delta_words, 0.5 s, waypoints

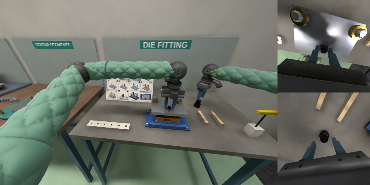R 477 381 609, 1 100 0, -83 1 -55, 54. L 175 330 425, 0 100 0, 99 0 -11, 31. Base. Camera 472, 0 49 87, 100 0 0

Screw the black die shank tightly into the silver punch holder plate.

R left 1 down 9 away 1 tipleft 1 L left 2 up 14 tipaway 0 close 1 B500500500
